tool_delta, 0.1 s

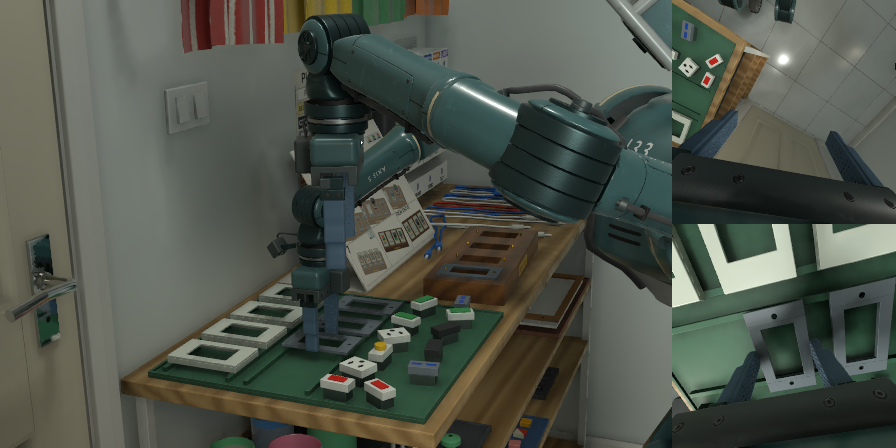R -38 543 1370, 0 100 -1, 40 1 92, 63. L -2 274 963, 0 100 0, -9 0 -100, 110. Base. Camera 1396, -1 26 97, 100 3 0

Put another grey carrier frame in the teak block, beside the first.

R498505470500500500490 L500500500 B500500500
